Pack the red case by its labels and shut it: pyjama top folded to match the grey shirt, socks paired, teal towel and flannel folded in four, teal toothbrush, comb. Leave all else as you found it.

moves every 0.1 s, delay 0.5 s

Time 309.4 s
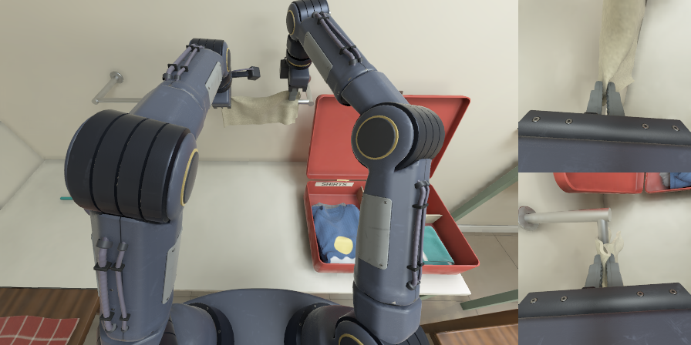C550 R525590401500595532501532405007e550551310 L475590400500577564500564423006e473539284 E500550

R499499498
hold
hold
hold
hold
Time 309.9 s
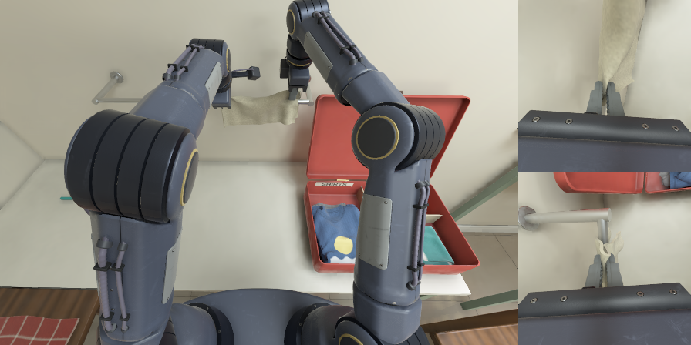C550 R525590401500595532501532405007e550551310 L475590400500577564500564423006e473539284 E500550

hold
R500498498 L500498498
R500493495501500500500 L500493496499500500500
R500488492503500500500 L500486493498499500500
R499484489504500500500 L500482491498499500500
R499483488504500500500 L500482489497500500500
R499483486504500500500 L499482488497500500500
R499483483505499500500 L499481485496500500500
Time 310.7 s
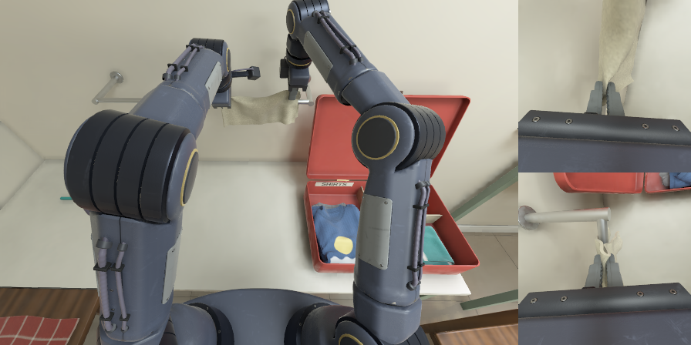C550 R525589401500595532501532405007e550551310 L476590400500577564500564423006e473539284 E500550

R500484479505500500500 L500481481496500500500e500497493
R499487477504500500500 L499482479496500500500
R498493474504500500500 L499487476496500500500
R497500472503500500500 L497495473495500500500
R496505471503500500500 L496502470495500500500
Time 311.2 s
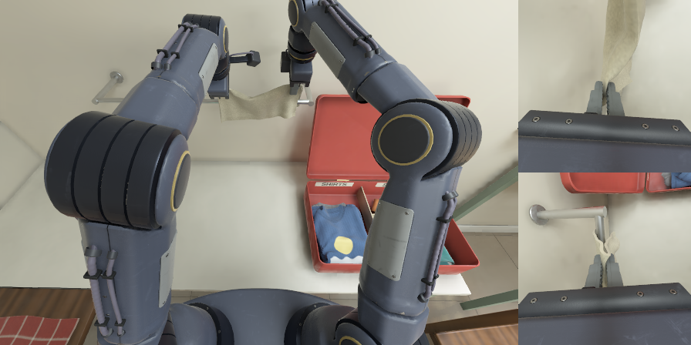C550 R525581395500592538501538408007e553545302 L475581395499580560501560420006e471537281 E500550

R495510473 L495508470496500500500
R494516478501500500500 L495514474497500500500
R494521483 L494519481497500500500
R493528487 L493526485
R493533489 L493532488498500500500
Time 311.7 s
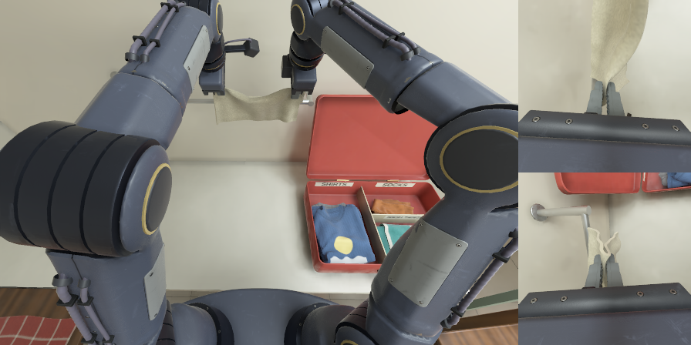C550 R524578382500589545501545411007e559537288 L475575383500585553501553415006e469534275 E500550

R493537491 L492536490
R492537493 L492537492498500500500
R492537496 L492538495
R493534498 L492536498
R493534499 L493535499
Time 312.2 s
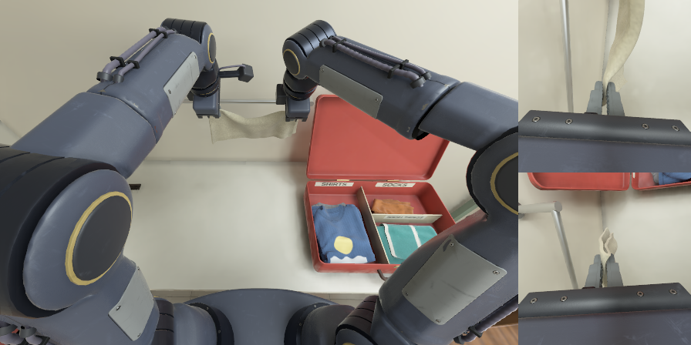C550 R521589373500589547501547411007e563534280 L472586372500587549501549413006e465532266 E500550

R493535499 L493535499
R493535499 L493535499
R494534500e486504511 L493535500
R494534500 L494535500
R494532500 L494533500
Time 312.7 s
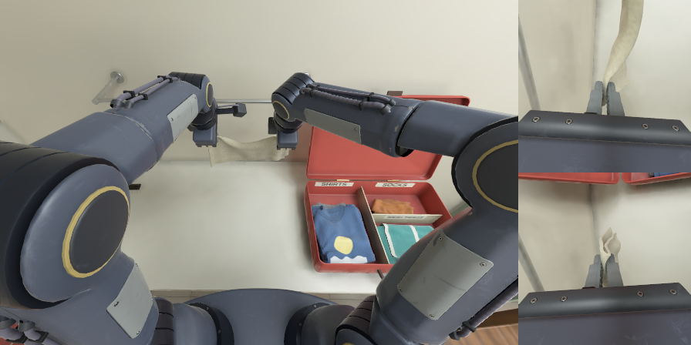C550 R517609371500589546501546411007e562535282 L468606370500588547501547412006e464532267 E500550

R495531500 L495532500
R496532500 L496533500
R497531501 L497531501
R498530501 L497530501
R497529501 L497529502
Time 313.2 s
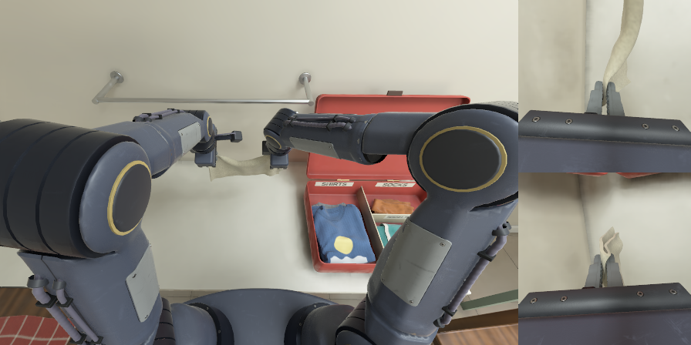C550 R514628372500589546501546411007e555537288 L464625371500588547501547412006e465533274 E500550

R497527502 L497528502
R498526502 L497527502
R499524503 L498525502
R499523502 L499523502
R499522502 L499522503
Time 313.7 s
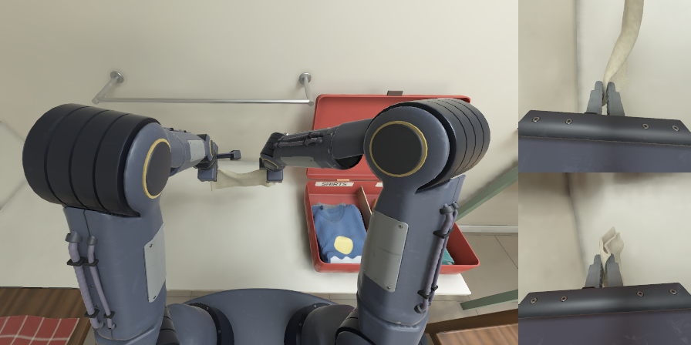C550 R512645372500589546501546411007e547541296 L462643372499588547501547412006e465537285 E500550

R498520502 L499520503
R499518503 L500518502
R500517503 L500517502
R500514502500500501500 L500514502
R500508500 L500508501
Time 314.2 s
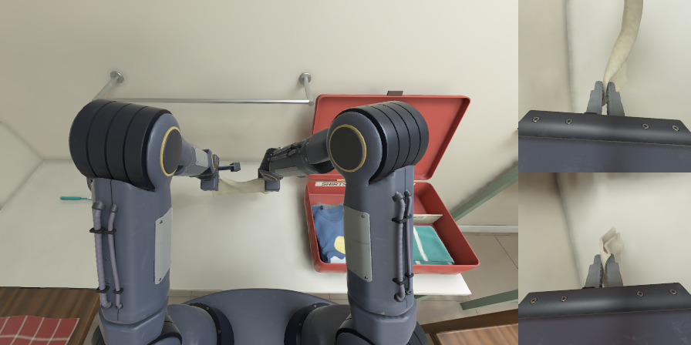C550 R511659374500589546501546411007e538547303 L461657373500588547501547412006e464543296 E500550

R501502499
hold
hold
L500500499
hold
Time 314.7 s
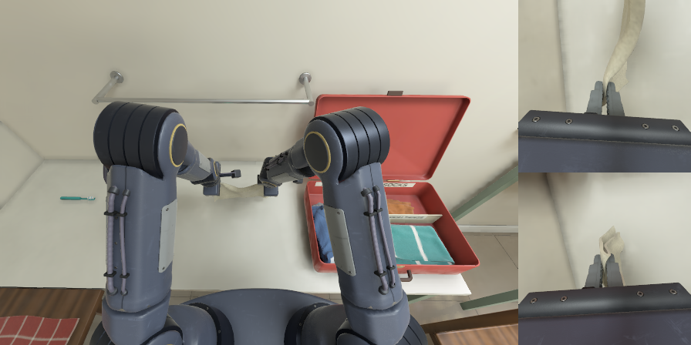C550 R510669376499589546501546411007e531552307 L461667375500588547501547412006e463548304 E500550

hold
hold
hold
hold
hold
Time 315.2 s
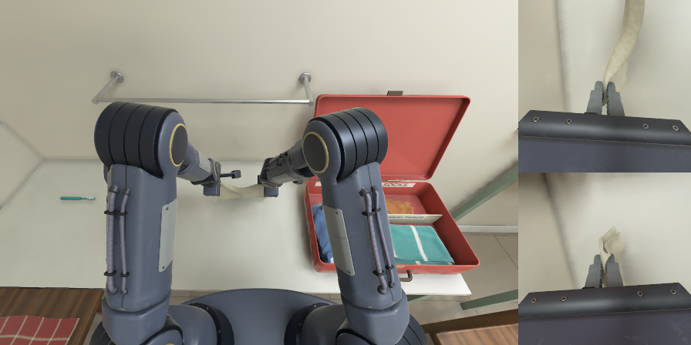C550 R510669376499589546501546411007e531553308 L461667375500588547501547412006e462549305 E500550

R500500499501500500500 L500500499
R501505500502500500500 L500504498
R501510500502500500500 L499510498501500500500
R501512500503500500500 L499513497502500501500
R501513498504500500500 L499514496503500501500
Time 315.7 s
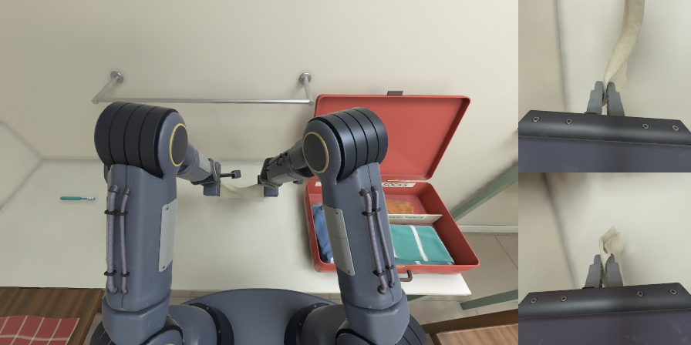C550 R510669376499589546501546411007e531553308 L461667375500588547501547412006e462549305 E500550

R500513492 L500514492503500500500
R500513487502500499500 L500515488502500499500
R501512483503500500500 L500513484503500500500
R500511481503500500500 L500511480503500500500
R500509478 L500510477502500500500
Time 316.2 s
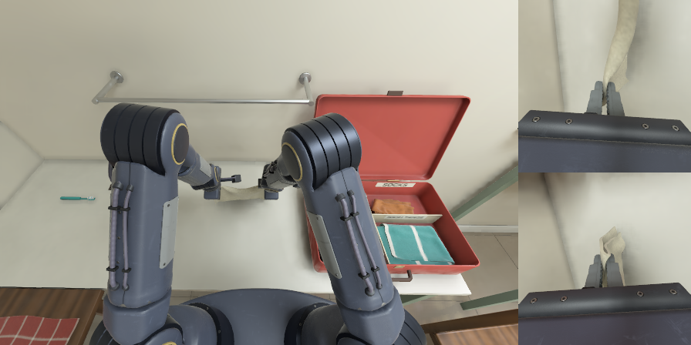C550 R511674376499587550501550413007e523555307 L460671375499587549501549413006e462551308 E500550

R501509477502500500500 L500509476501500500500
R502509478 L501509476501500500500
R501510478 L501511476
R501511479 L501513477
R501513480 L501514479
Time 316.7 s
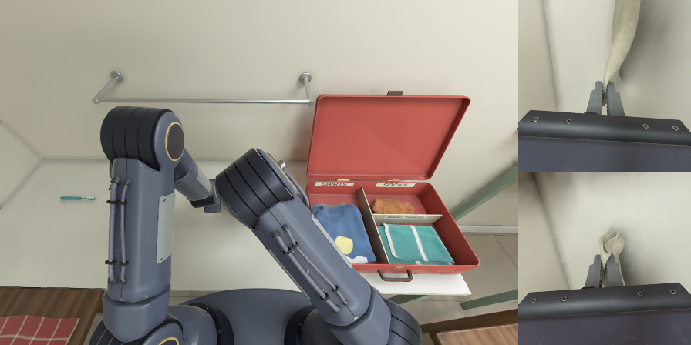C550 R511680369499585553501553415007e499564297 L460679367499585553501553415006e458554312 E500550

R501514482 L501515482499500500500
R501515483499500500500 L500517483e493516514
R500515486498500500500 L500517485498500500500e488517514
R501515489498500500500 L500516487497500500500e486517512
R501515491498500500500 L501515489497500500500e486516511
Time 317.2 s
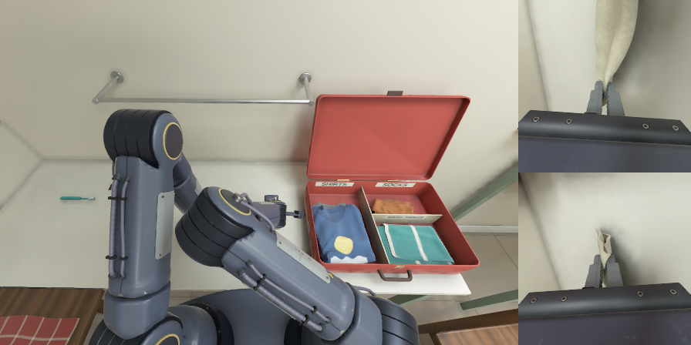C550 R511686357499584555501555416007e485574286 L461685355499584554501554416006e456558315 E500550

R501514492497500500500 L501514491498500500500e485516511
R500512494 L501512493e488516509
R501511495499500500500 L500510494e491514508
L500506496e495508505
R500501499 Le498503502
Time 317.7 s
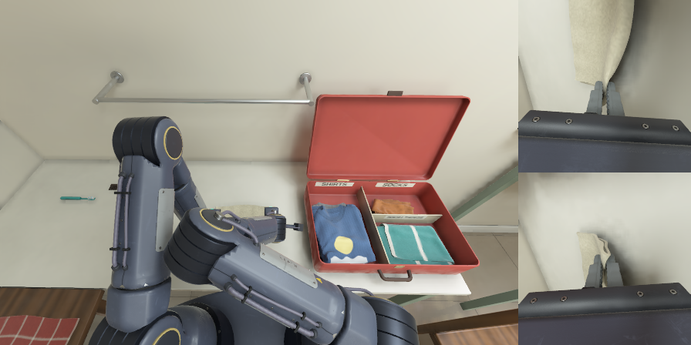C550 R511694350499585553501553415007e479583283 L461694347499586551501551414006e452566322 E500550

hold
hold
hold
hold
L501499500
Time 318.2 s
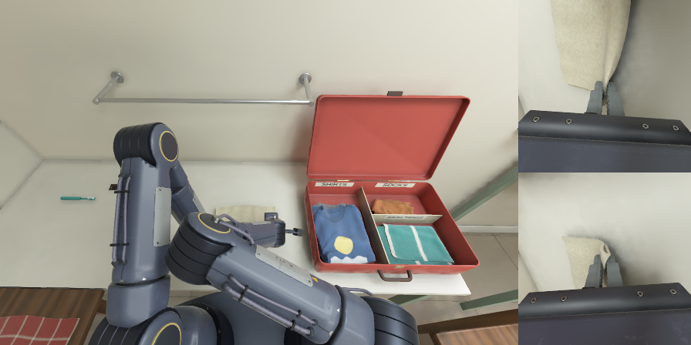C550 R511700348500586550501550414007e477588284 L461700344499587550501550413006e447573326 E500550

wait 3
R501500499500500500510 L501500499500500500510
R501500498500500500520 L501500498500500500520
R501499496499500500500 L501499496499500500500
R501498495498500500500 L500498495498500500500
R501498494497500500500 L500498495497500500500
R501498493495500500500 L501498494495500500500
R501497491494500500500 L501496493494500500500
R501495490493500500500 L501494492494500500500
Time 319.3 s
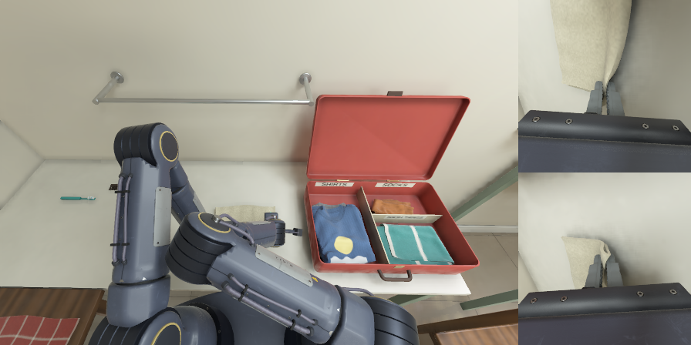C550 R511700348500586550501550414012e477588284 L461700345499587550501550413006e446573327 E500550

R501491490492500500500 L500491490492500500500
R500487490491500500500 L500487491491500501500
R500482490489501500500 L501481493490500501500
R501478493489501501500 L501478494489500500500
R500479499493503501500 L499479497492500500500
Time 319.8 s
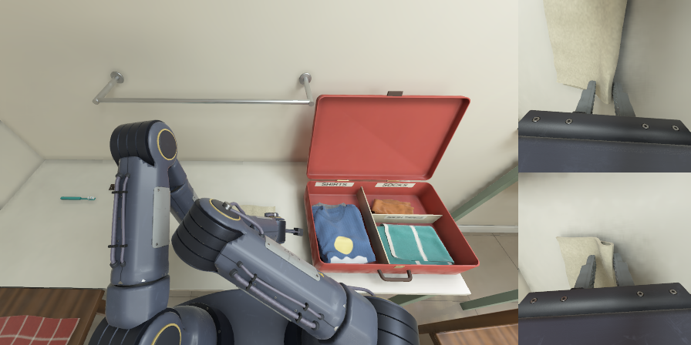C550 R511699345500590544501544410027e482581288 L461699342499590544501544410026e447570325 E500550

R499485502496506501503 L496485500495500500500
R496488502497509502500e542492515 L493488501496500500500
R496487503496511502500e539495513 L492487502497500500500
R496487503496512502500e534496510 L491485502496500500500
R495487502495512503504e528498508 L490485503496500500503
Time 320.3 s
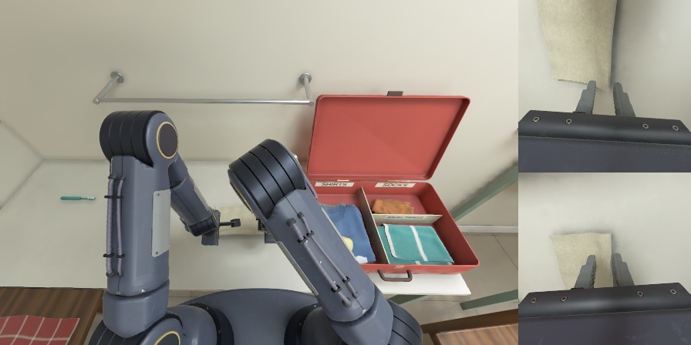C550 R511692340500596527500527404027e509560302 L461692338499596528501528404026e454557315 E500550

R494486504495514503500e524499507 L489484503496500500500
R494487504495514502500 L488485502495500500500
R496493502497508502500 L492491501
L497497500
R500499499500500500500
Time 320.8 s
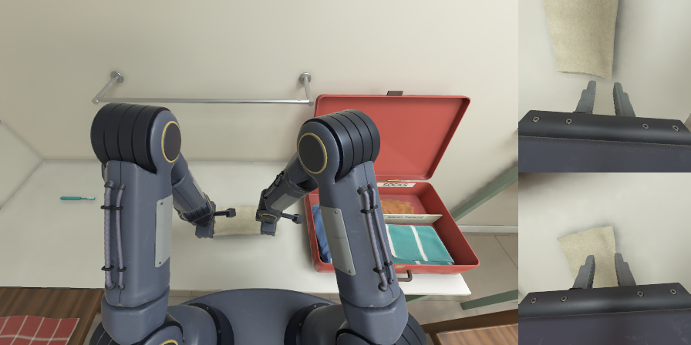C550 R510684342501598520483520403030e531554309 L457684339500598520501520402026e459550307 E500550

hold
hold
R501500499
hold
hold
